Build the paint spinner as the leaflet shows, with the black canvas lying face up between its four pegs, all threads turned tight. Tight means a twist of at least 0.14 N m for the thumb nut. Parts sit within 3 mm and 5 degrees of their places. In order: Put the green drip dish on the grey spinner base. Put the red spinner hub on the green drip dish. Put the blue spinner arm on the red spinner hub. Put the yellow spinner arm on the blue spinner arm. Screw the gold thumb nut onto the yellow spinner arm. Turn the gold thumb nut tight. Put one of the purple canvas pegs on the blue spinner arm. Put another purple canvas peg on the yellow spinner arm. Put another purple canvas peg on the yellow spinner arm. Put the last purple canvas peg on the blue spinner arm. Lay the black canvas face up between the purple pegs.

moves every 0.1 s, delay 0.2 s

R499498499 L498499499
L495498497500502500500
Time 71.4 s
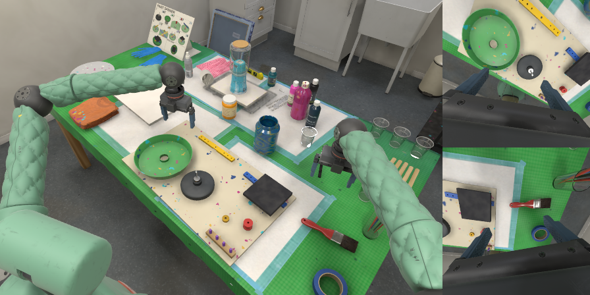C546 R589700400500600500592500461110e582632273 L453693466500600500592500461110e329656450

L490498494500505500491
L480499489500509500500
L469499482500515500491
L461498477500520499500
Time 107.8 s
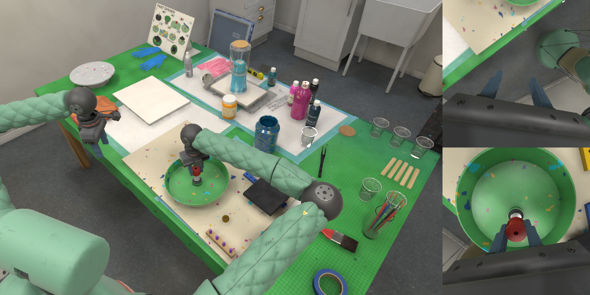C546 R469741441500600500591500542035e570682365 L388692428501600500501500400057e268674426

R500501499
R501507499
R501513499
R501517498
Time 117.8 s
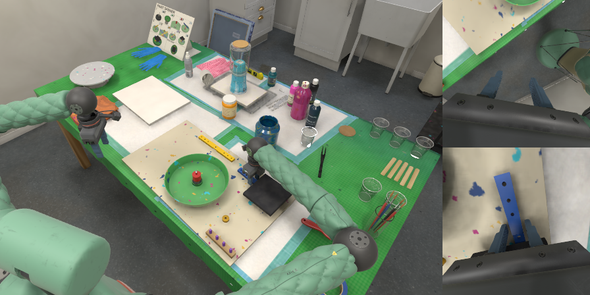C546 R532765449501600500574500567036e590698336 L388692428501600500501500400057e268674426

R500499499500500500476
hold
hold
hold
hold
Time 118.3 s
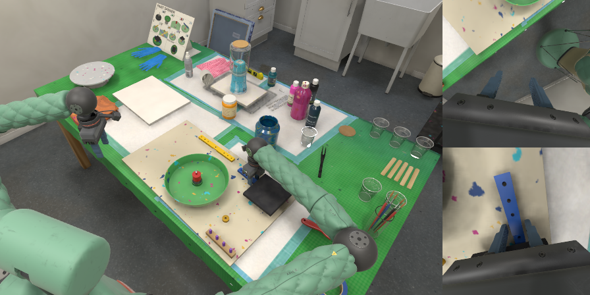C546 R532766449501600500574500567035e590698337 L388692428501600500501500400057e268674426

R501498499
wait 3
R497496500
R493494503500500501500
R486495508
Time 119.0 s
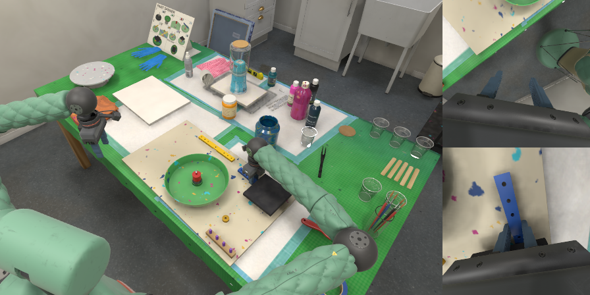C546 R532765449501600500574500567023e590698336 L388692428501600500501500400057e268674426

R478497513
R472497517e483500531
R471497518e482499531
R472497517e483501528
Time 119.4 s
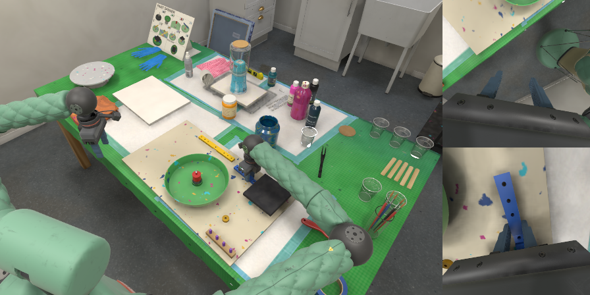C546 R526764452500600500574500567023e587698342 L388692428500600500501500400057e268674425

R471498517501500500500e482503528
R472498517e481503528
R473498516e480503528
R477496514
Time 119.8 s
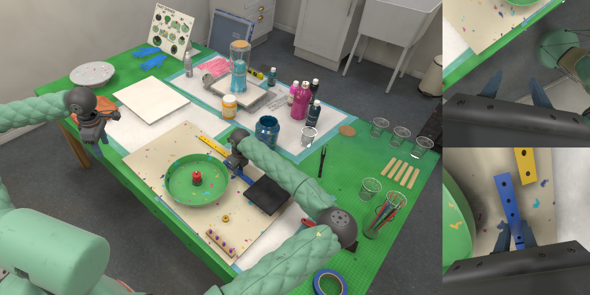C546 R512764462500600500574500567023e578697356 L388693428501600500501500400057e268675426

R483495510
R489485505
R496474501
R499461499e495485505
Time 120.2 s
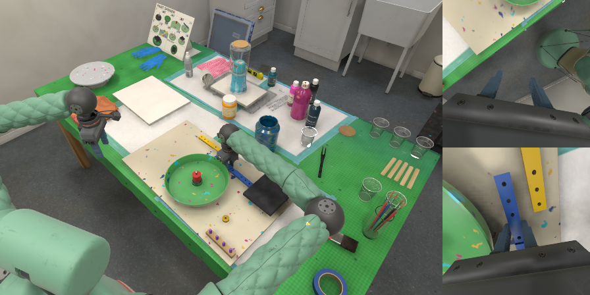C546 R503763467500600500574500567023e574697362 L388692428501600500501500400057e268675426

R498453498e494479505
R492454494e495481503
R483462488500499500500e494484504
R471472482
